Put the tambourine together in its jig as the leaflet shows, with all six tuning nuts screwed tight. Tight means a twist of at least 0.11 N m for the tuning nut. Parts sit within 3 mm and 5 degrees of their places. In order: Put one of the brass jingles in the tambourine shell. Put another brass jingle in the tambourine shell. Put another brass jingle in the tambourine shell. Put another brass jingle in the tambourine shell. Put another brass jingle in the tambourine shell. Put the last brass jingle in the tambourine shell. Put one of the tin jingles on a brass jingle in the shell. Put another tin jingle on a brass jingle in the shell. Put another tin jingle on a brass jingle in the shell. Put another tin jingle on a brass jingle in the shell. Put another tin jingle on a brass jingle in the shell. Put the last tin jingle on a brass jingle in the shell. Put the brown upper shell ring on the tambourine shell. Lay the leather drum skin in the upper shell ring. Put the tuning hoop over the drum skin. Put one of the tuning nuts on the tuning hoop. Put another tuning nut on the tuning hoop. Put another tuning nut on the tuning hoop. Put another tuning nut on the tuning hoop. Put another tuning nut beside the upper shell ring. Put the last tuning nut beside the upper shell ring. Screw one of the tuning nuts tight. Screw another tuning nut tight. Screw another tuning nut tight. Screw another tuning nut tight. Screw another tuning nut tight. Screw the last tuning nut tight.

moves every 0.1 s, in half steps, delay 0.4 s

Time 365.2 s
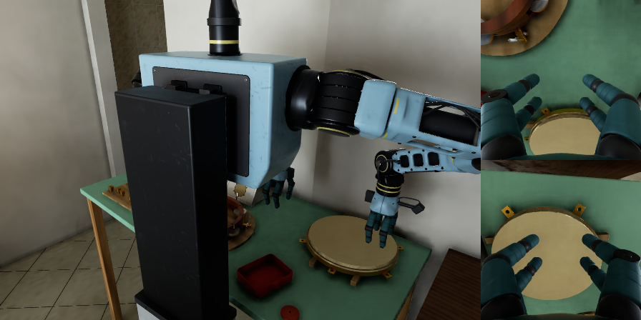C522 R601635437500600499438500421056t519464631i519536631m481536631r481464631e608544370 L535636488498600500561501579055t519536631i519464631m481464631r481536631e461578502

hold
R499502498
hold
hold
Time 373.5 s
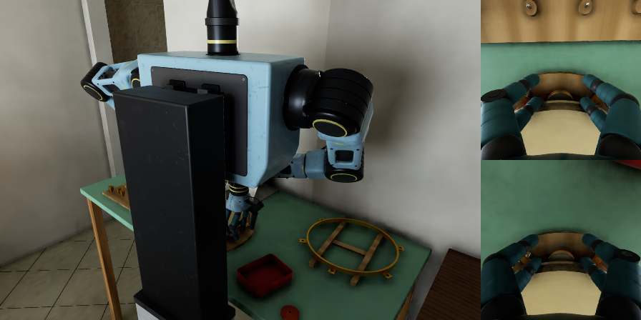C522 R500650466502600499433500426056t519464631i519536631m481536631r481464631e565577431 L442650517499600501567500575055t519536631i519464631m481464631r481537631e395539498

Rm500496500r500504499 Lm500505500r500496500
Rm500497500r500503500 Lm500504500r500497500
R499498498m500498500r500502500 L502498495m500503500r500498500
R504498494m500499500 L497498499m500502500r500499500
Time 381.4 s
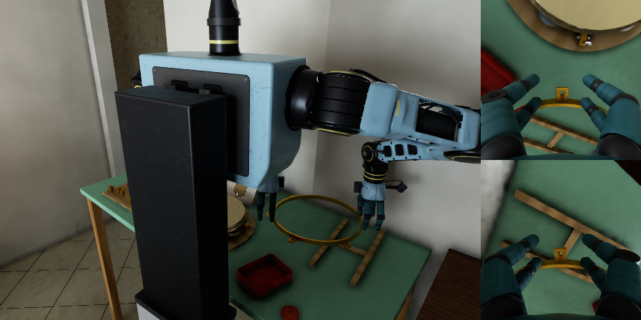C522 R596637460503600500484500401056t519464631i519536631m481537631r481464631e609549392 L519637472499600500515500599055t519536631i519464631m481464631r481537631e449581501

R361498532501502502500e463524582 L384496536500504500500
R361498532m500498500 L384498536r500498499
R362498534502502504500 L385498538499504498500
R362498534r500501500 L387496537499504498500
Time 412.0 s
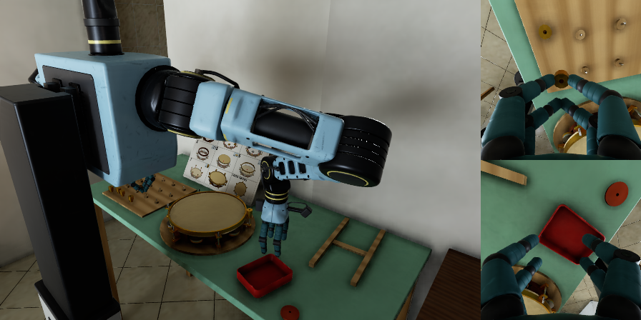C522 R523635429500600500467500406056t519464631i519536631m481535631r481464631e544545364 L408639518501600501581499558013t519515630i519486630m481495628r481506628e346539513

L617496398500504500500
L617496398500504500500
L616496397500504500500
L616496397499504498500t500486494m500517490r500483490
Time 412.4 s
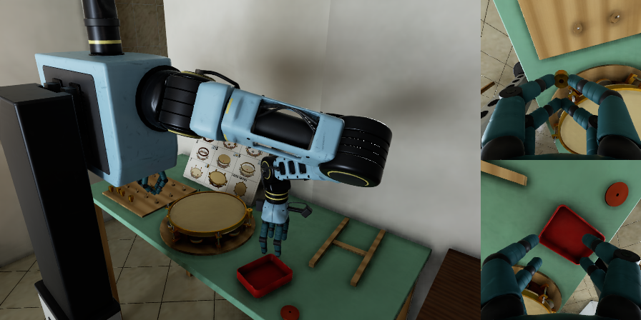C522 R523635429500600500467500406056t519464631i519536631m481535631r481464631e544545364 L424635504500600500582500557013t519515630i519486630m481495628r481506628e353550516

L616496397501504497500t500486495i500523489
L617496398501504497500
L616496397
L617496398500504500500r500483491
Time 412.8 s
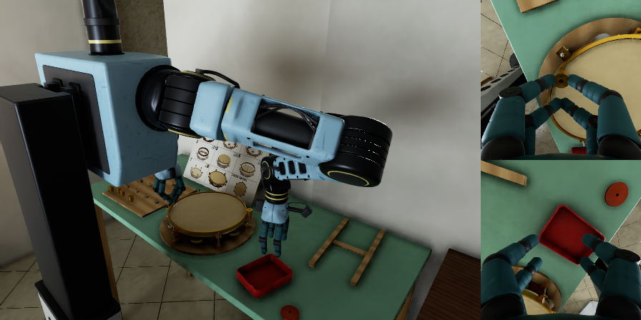C522 R523635429500600500467500406056t519464631i519536631m481535631r481464631e544545364 L442635488499600500583501555013t519515630i519486630m481495628r481506628e370567517

L616496397499504498500t500487494i500522489m500516491r500484491
L614496398499504498500e645508445
L608496403t500487495i500521490m500515492r500485492e636496445
L595496414501502497500
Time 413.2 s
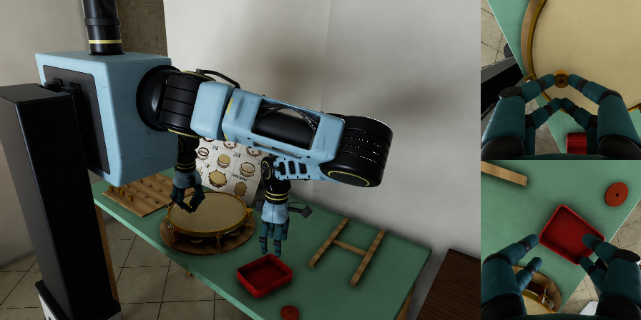C522 R523635428500600500467500406056t519464631i519536631m481535631r481464631e544545364 L461635473500600500584500554013t519515630i519486630m481495628r481506628e391580511

L566496440i500523489m500516491r500483491
L537496466
hold
hold
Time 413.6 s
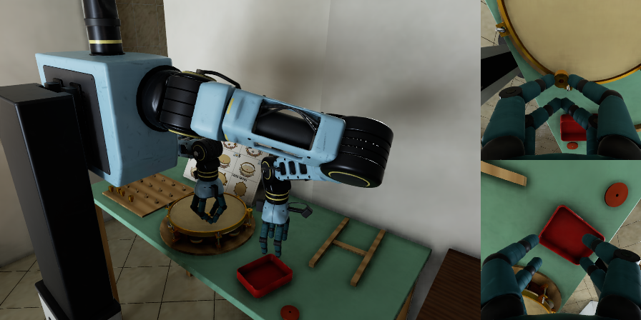C522 R523636428500600500467500406056t519464631i519536631m481535631r481464631e544545364 L478635458499600500585501552013t519515630i519486630m481495628r481506629e414583502

Li500521490r500484491
hold
hold
L497500499t500487495m500515492r500485492
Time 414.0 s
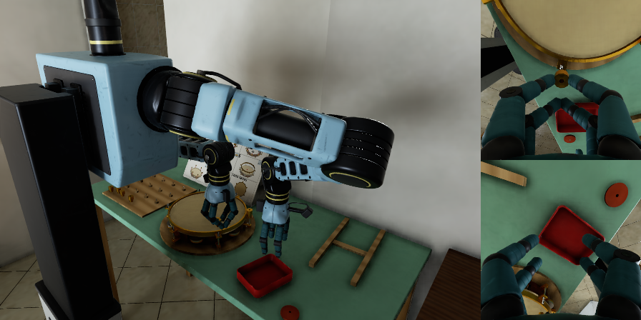C522 R523635428500600500467500406056t519464631i519536631m481535631r481464631e544545364 L485635452500600500586500552013t519516630i519486630m481495628r481506629e423583496

L496500500
L494500501
hold
L496500500
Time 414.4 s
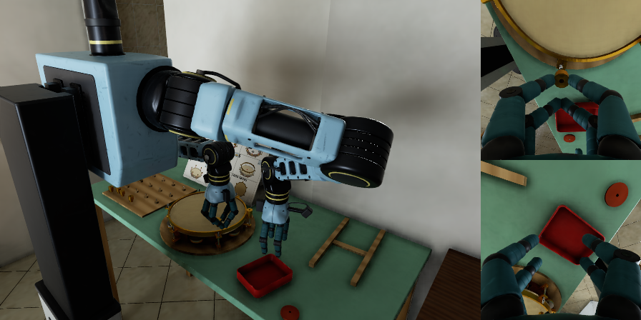C522 R523635428500600500467500406056t519464631i519536631m481535631r481464631e544545364 L485635452500600500586500552013t519516630i519486630m481495628r481506629e423583496

hold
hold
L498502501
L498506501
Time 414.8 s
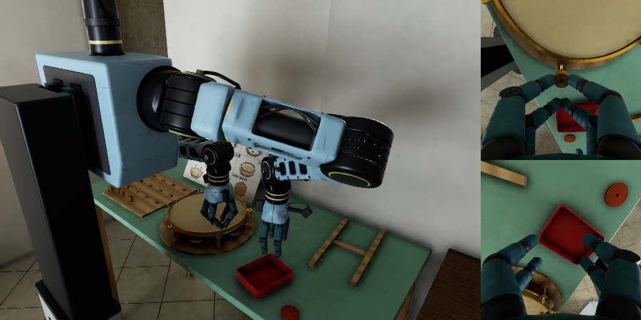C522 R523635428500600500467500406056t519464631i519536631m481535631r481464631e544545364 L485635452500600500586500552013t519516630i519486630m481495628r481506629e423583497

L496510502
L496514502
L496514502
L498516501
L497516499
L497516499
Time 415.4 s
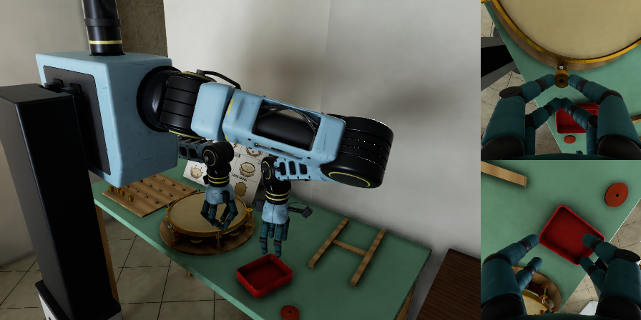C522 R523635428500600500467500406056t519464631i519536631m481535631r481464631e544545364 L485636452500600500586500552013t519516630i519486630m481495628r481506629e423583496

L497514499
L496514500
L496514500
L497516499
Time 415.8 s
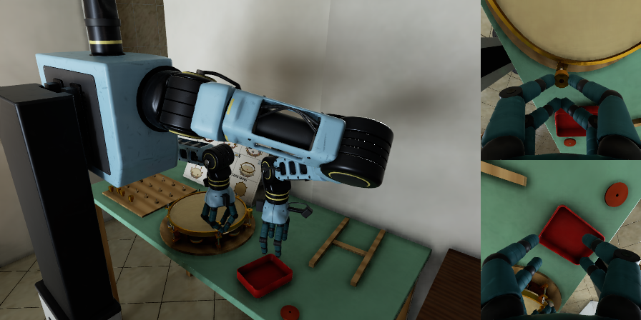C522 R523635428500600500467500406056t519464631i519536631m481535631r481464631e544545364 L485638452500600500586500552013t519516630i519486630m481495628r481506629e423583496

L497516499
L497516499
L497512499
hold
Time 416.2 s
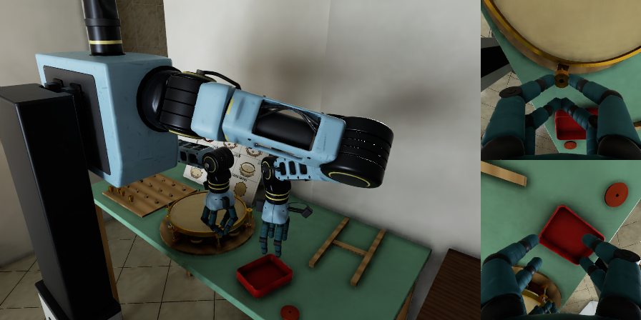C522 R523635428500600500467500406056t519464631i519536631m481535631r481464631e544545364 L485641452500600500586500552013t519516630i519486630m481495628r481506629e422584496

hold
hold
Lt500490496i500516493m500511494r500489494
Lt500497499i500505498m500504498r500496498
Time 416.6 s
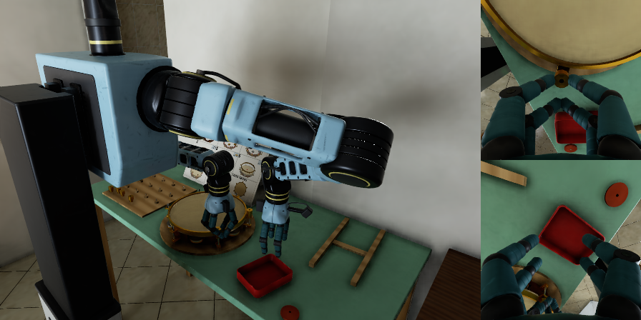C522 R523635428500600500467500406056t519464631i519536631m481535631r481464631e544545364 L485643452500600500586500552013t519516630i519486630m481495628r481506629e422584495

Lt500501500i500499500m500499500r500501500
Lt500503500i500497500m500497500r500503500
Lt500505500i500495500m500495500r500505500
Lt500509500i500492500m500486501r500513501
Lt500507501m500486502r500513502
Lt500502501m500488502r500511502
L495494503r500507501
L482476513m500496501
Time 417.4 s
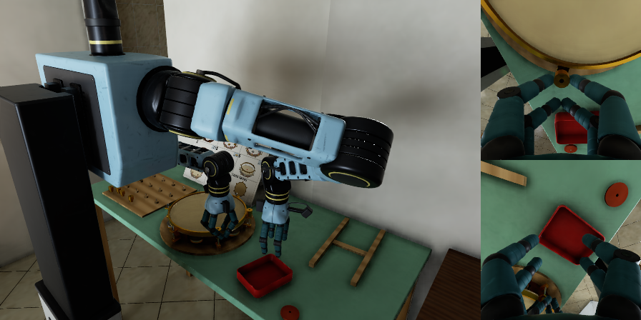C522 R523635428500600500467500406056t519464631i519536631m481535631r481464631e544545364 L485643452500600500586500552021t519520630i519482630m481491629r481510629e422584495

L464458527
L436460550
L412472569
L394488583
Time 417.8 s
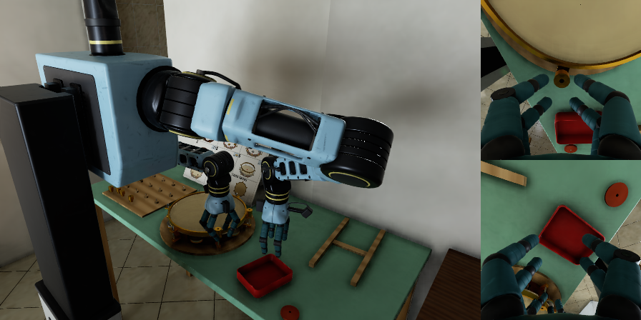C522 R523635428500600500467500406056t519464631i519536631m481535631r481464631e544545364 L485643452500600500586500552031t519524631i519476631m481479631r481521631e422584495

L384494590
L382498591
L382500591
L382500591
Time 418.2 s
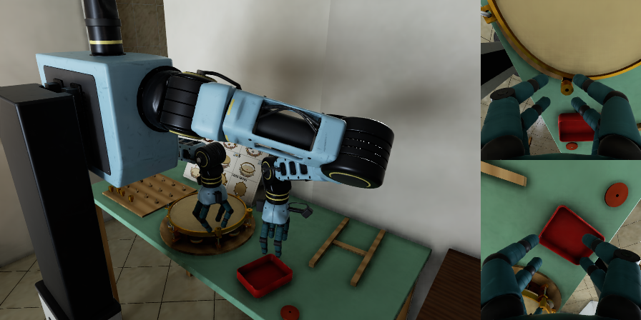C522 R523636428500600500467500406056t519464631i519536631m481535631r481464631e544545364 L478638458501600500586499552031t519523631i519476631m481477631r481523631e415583502

L382500591
L382500591
L382500591
L383498593
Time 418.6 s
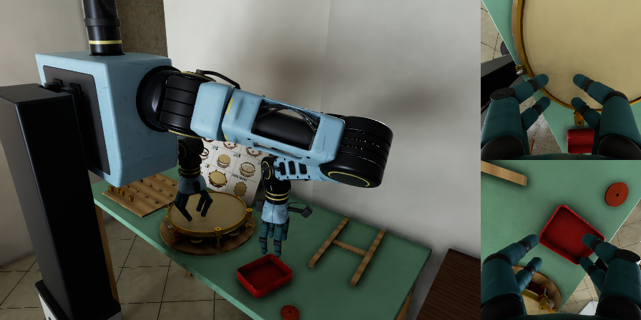C522 R523635428500600500467500406056t519464631i519536631m481535631r481464631e544545364 L461637472501600500586499552031t519523631i519476631m481477631r481523631e396579512

L383498593
L385500592501498502500
L384500590
L385500592
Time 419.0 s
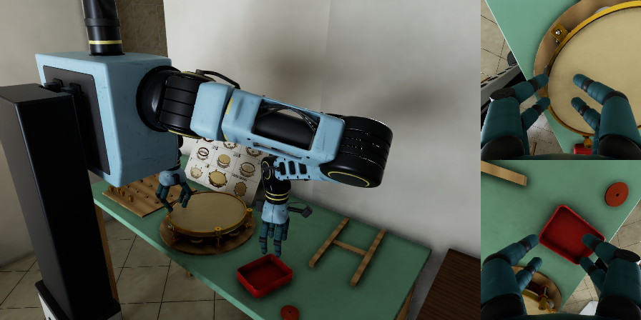C522 R523635429500600500467500406056t519464631i519536631m481535631r481464631e544545364 L443638486501600500586499552031t519523631i519476631m481477631r481523631e375568518

L384498590
L384498590
L384500590
L386506589
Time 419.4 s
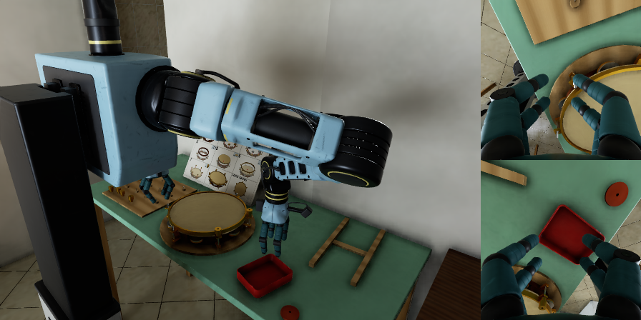C522 R523635429500600500467500406056t519464631i519536631m481535631r481464631e544545364 L426638500500600500585500552031t519523631i519476631m481477631r481523631e357553517

L393520585
L419548566
L448570540
L473564518
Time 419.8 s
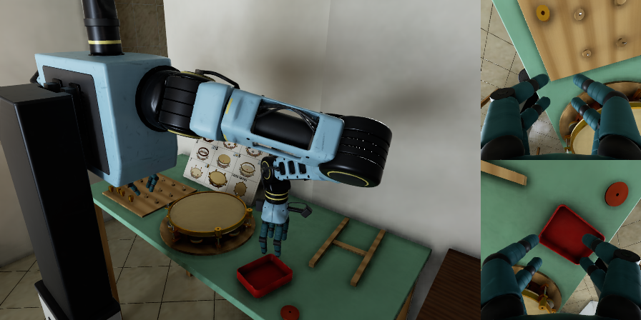C522 R523635429500600500467500406056t519464631i519536631m481535631r481464631e544545364 L408638514500600500585500552031t519523631i519476631m481477631r481523631e346538513

hold
hold
hold
hold
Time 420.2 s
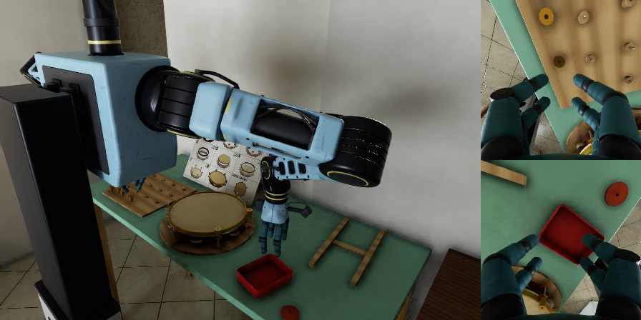C522 R523635429500600500467500406056t519464631i519536631m481535631r481464631e544545364 L394643525500600500585500552031t519523631i519476631m481477631r481523631e343533511

hold
hold
hold
hold
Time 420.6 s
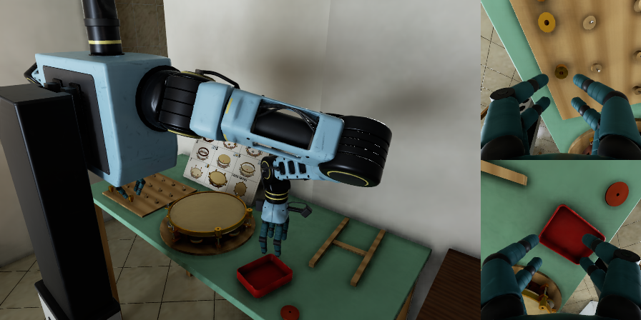C522 R523635429500600500467500406056t519464631i519536631m481535631r481464631e544545364 L393648526500600500585500552031t519523631i519476631m481477631r481523631e344536512

L502498499
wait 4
L499512498500498500500
L499526498
L499538498
L501540497500498500500
L499530498
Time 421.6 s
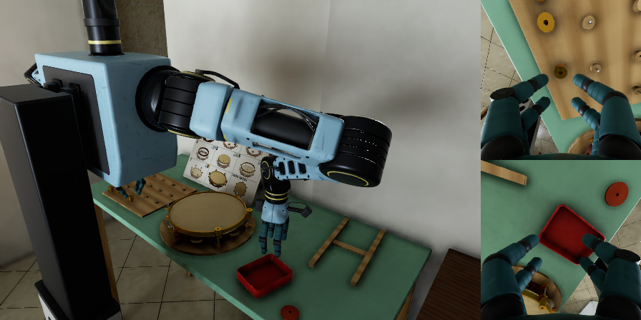C522 R523635429500600500467500406056t519464631i519536631m481535631r481464631e544545364 L393648526500600500585500552031t519523631i519476631m481477631r481523631e344536512

hold
hold
hold
hold
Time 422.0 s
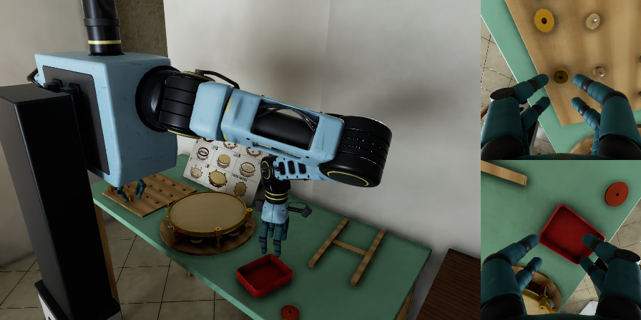C522 R523635429500600500467500406056t519464631i519536631m481535631r481464631e544545364 L393653526500600500585500553031t519523631i519476631m481477631r481523631e346540513

Lt500494500i500505501m500505500r500495500
Lt500490500i500511501r500490500
Lt500495500m500505500
Lt500495500i500505500m500505500r500495500
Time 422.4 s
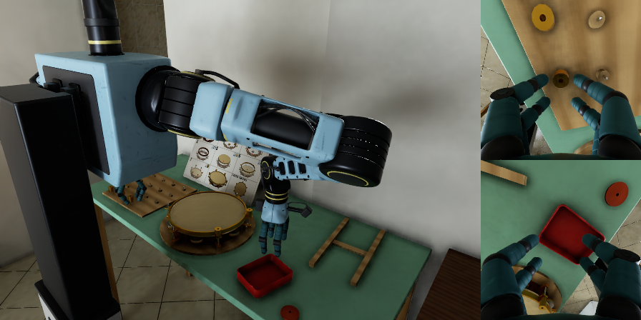C522 R523635429500600500467500406056t519464631i519536631m481535631r481464631e544545364 L393655526500600500584500554031t519523631i519476631m481477631r481523631e347541513

Lt500499500i500501499m500505500r500497500
Li500503499m500501500
Lt500492497i500515495m500511496r500489496
Lt500485493i500526488m500520490r500479490
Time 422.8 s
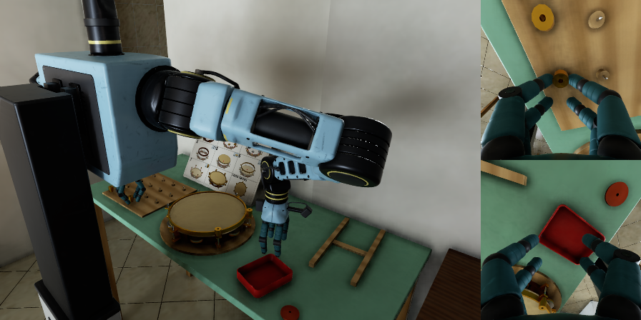C522 R523635429500600500467500406056t519464631i519536631m481535631r481464631e544545364 L393655526500600500584500554017t519517631i519483632m481481631r481515631e347541513

Lt500483492i500527486m500523488r500477488
Lt500485493i500524488m500514492r500486492
Lt500486494i500524489m500511494r500489494
Lt500486495i500523490m500510495r500490495
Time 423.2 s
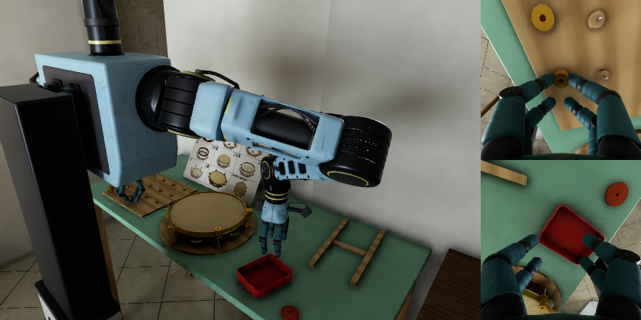C522 R523635429500600500467500406056t519464631i519536631m481535631r481464631e544545364 L393655526500600500584500554015t519516631i519485631m481488630r481510630e347541513

L499496498t500487495
L499474498
L502446499i500522490m500509496r500491495
L505410497
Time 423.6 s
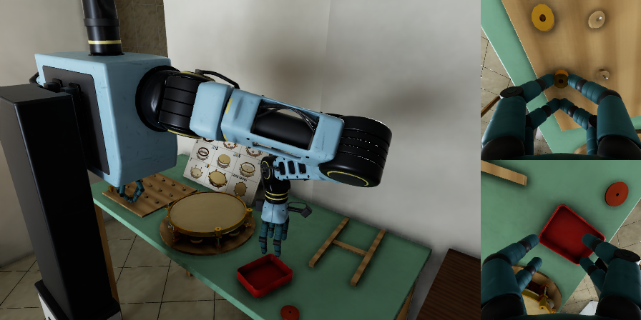C522 R523635429500600500467500406056t519464631i519536631m481535631r481464631e544545364 L393655526500600500584500554013t519515630i519485631m481493627r481504627e347541513

L516388496t500487495i500521491r500491496
L554398491m500508496r500492496
L595426488t500488495
L629458484i500520491
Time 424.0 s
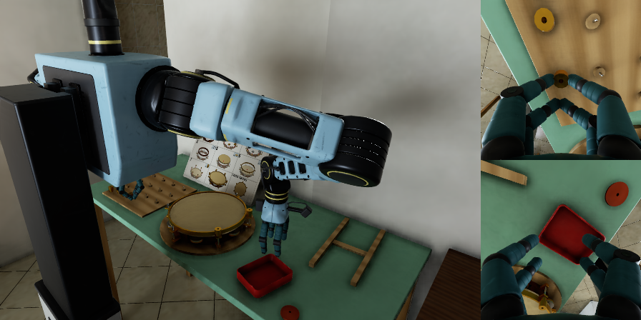C522 R523635429500600500467500406056t519464631i519536631m481535631r481464631e544545364 L393651527500600500584500554013t519515631i519485631m481493628r481504627e346539512

L646480482
L653490483e580594547
L654494481
L654494481
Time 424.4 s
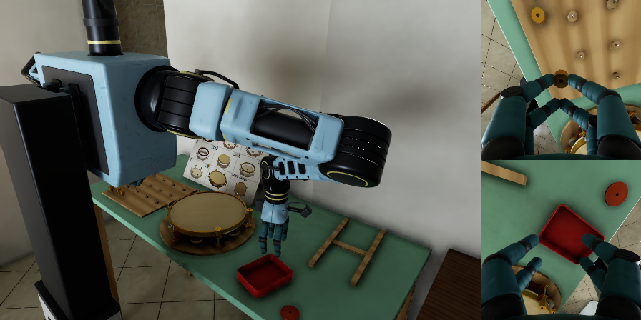C522 R523635428500600500467500406056t519464631i519536631m481535631r481464631e544545364 L402637525500600500584500554013t519515630i519485632m481493628r481504627e344533511

L654494481502502499500
L656496480
L656496480
L656496480
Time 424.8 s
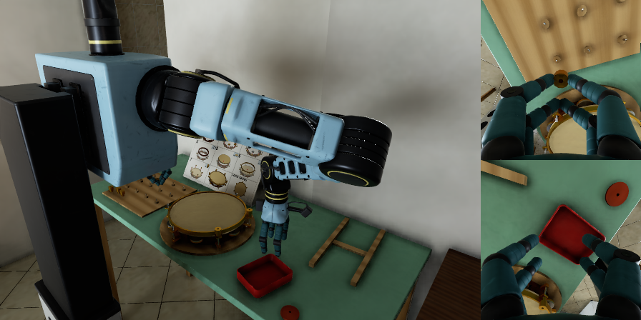C522 R523635429500600500467500406056t519464631i519536631m481535631r481464631e544545364 L425635523500600500584501554013t519515630i519485632m481493628r481504627e354546517

L654496481
L654496481
L654496481
L654496481
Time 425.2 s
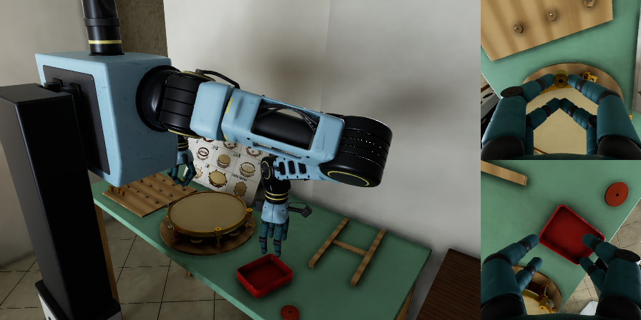C522 R523635429500600500467500406056t519464631i519536631m481535631r481464631e544545364 L449635521499600500585501553013t519515630i519485632m481493628r481504627e373559522

L652496482
L645496481
L631496483
L590498488
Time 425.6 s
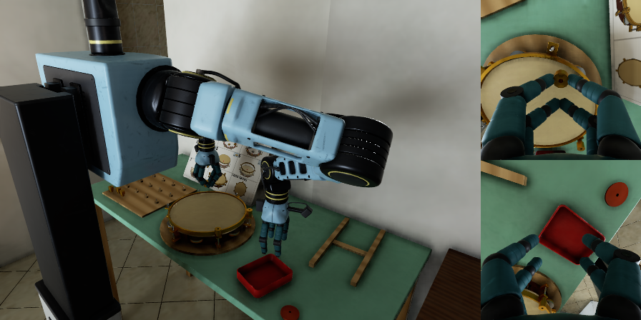C522 R523635429500600500467500406056t519464631i519536631m481535631r481464631e544545364 L473635518499600500585501553013t519515630i519485632m481493628r481504627e395566522

L550498493
hold
hold
hold
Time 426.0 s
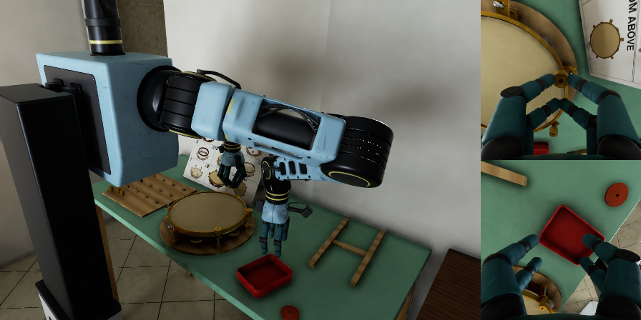C522 R523635428500600500467500406056t519464631i519536631m481535631r481464631e544545364 L495635515499600499585501553013t519515630i519485632m481493628r481504627e417567516

hold
hold
hold
hold
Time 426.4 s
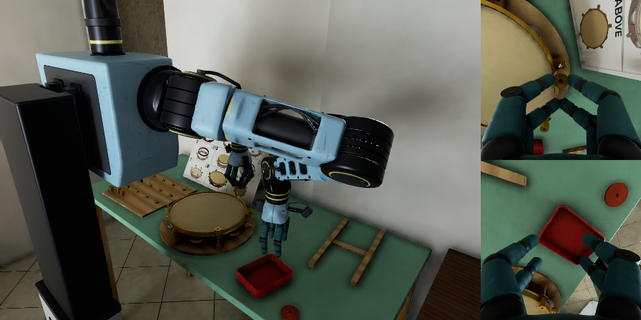C522 R523635428500600500467500406056t519464631i519536631m481535631r481464631e544545364 L499635515500600500585500553013t519515630i519485632m481493628r481504627e424566513

L494498501
hold
hold
L496500502500502500500
hold
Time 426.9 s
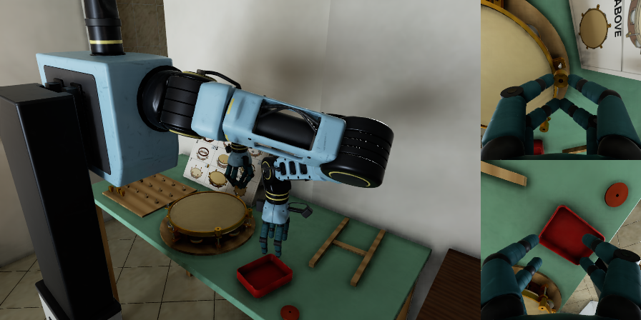C522 R523635428500600500467500406056t519464631i519536631m481535631r481464631e544545364 L499635515500600500585500553013t519515630i519485632m481493628r481504627e424566513

hold
L497498499500500500500t500489496i500521490
L497500499
L495504498
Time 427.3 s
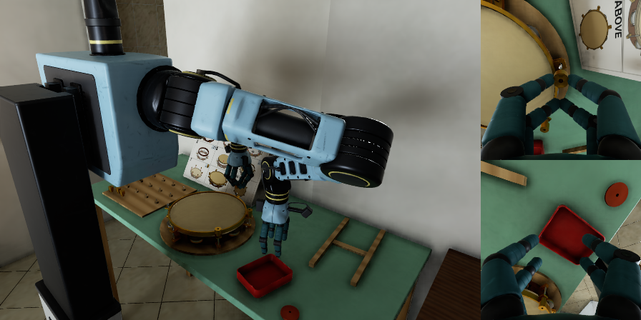C522 R523635428500600500467500406056t519464631i519536631m481535631r481464631e544545364 L499635515500600500585500553013t519515630i519485632m481493628r481504627e423566513

L493510499
L493514499
L496514500
L496514500
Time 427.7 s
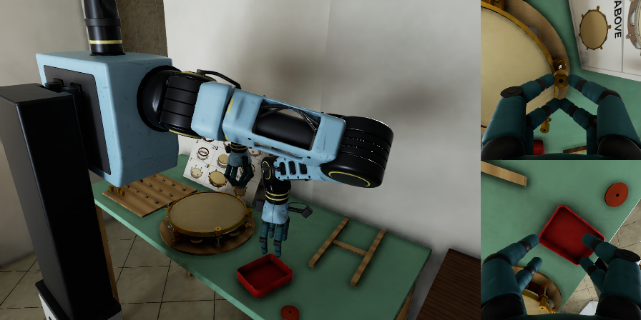C522 R523635428500600500467500406056t519464631i519536631m481535631r481464631e544545364 L499635515500600500585500553013t519515631i519485631m481493628r481504627e423566513

L497514499
L497516499
L497516499
L497516499
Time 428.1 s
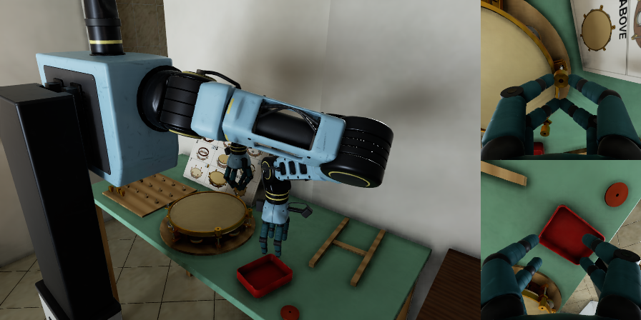C522 R523635428500600500467500406056t519464631i519536631m481535631r481464631e544545364 L498637515500600500585500553013t519515631i519485631m481493628r481504627e423567512

L497514499
L497514499
L497514499
L497514499
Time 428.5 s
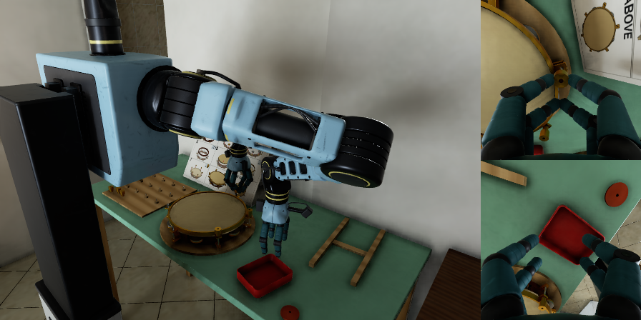C522 R523635428500600500467500406056t519464631i519536631m481535631r481464631e544545364 L498640515500600500585500553013t519515631i519485631m481493628r481504627e424568512

L497512499
hold
hold
hold
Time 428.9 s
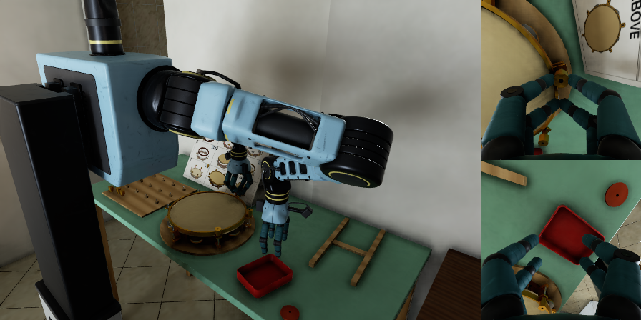C522 R523635428500600500467500406056t519464631i519536631m481535631r481464631e544545364 L499642515500600500585500553013t519515631i519485631m481493628r481504627e424568511

hold
Lt500494498i500512496m500504498r500496498
Lt500499500i500501500m500501500r500499500
Lt500502500i500498500m500498500r500502500
Lt500504500i500496500m500496500r500504500
Lt500508500i500491499m500491501r500512501
Lt500508500i500491499m500489502r500514502
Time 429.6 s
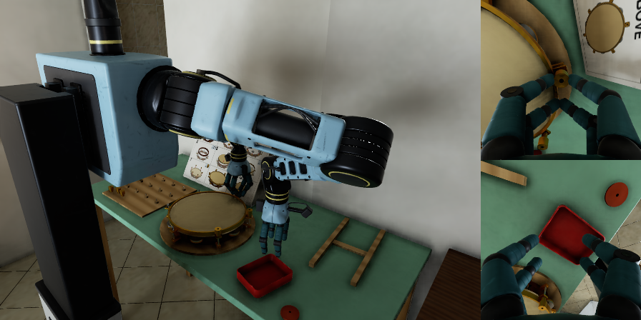C522 R523635428500600500467500406056t519464631i519536631m481535631r481464631e544545364 L499643515500600500585500553015t519516631i519485632m481492628r481505628e424569510

Lt500504500i500494500m500489503r500513503
Li500498500m500492502r500509502
L487488502t500499500
L470468506r500503501
L441456512
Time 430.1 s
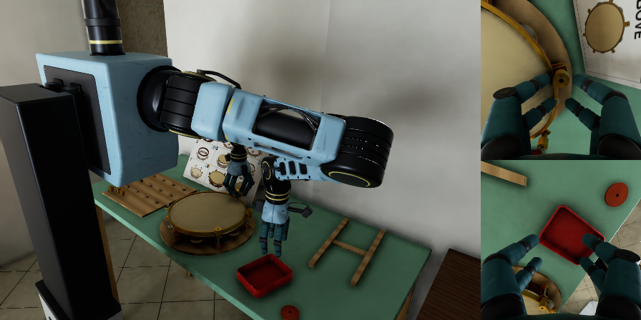C522 R523635428500600500467500406056t519464631i519536631m481535631r481464631e544545364 L499643515500600500585500553031t519524631i519477631m481484629r481516629e425569510

L403462517m500499500
L375478523r500501500
L356490526498502501500
L350496527
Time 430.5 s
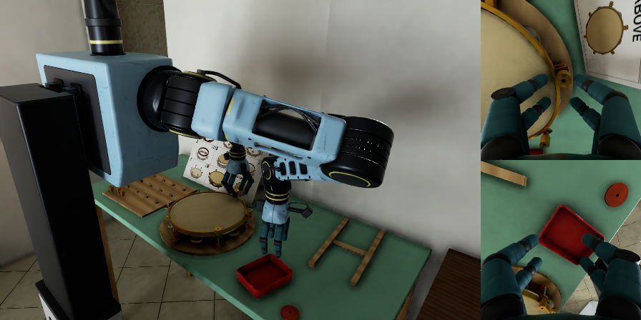C522 R523636428500600500467500406056t519464631i519536631m481535631r481464631e544545364 L497641515500600500585500553032t519524631i519476631m481478631r481522631e423569511

L350498527
L350500527
L350500527499502503500
L350500527
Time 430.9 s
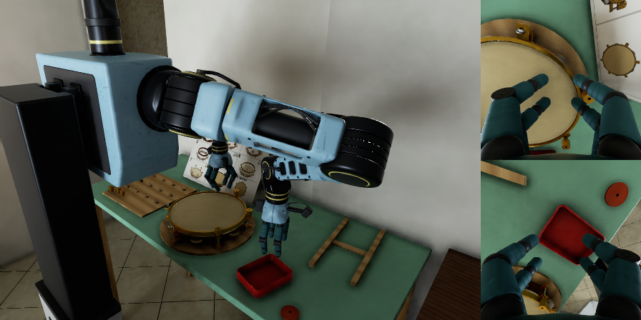C522 R523635428500600500467500406056t519464631i519536631m481535631r481464631e544545364 L479637519501600501585499552031t519524631i519476631m481477631r481523631e406568519

L349500525
L347500526498502501500
L349500525
L350500527
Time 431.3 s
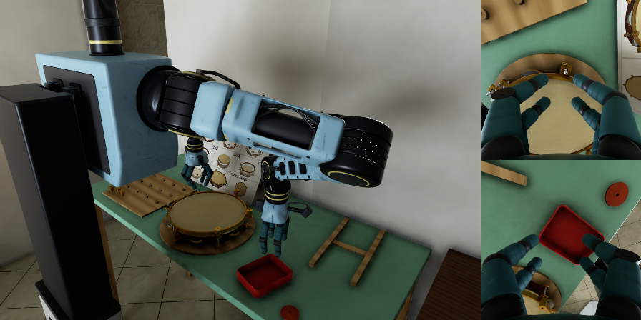C522 R523635429500600500467500406056t519464631i519536631m481535631r481464631e544545364 L457637523501600501586499552031t519524631i519476631m481477631r481523631e385564523

L352500526499502503500
L352500526
L352498526499502503500
L352498526500502500500
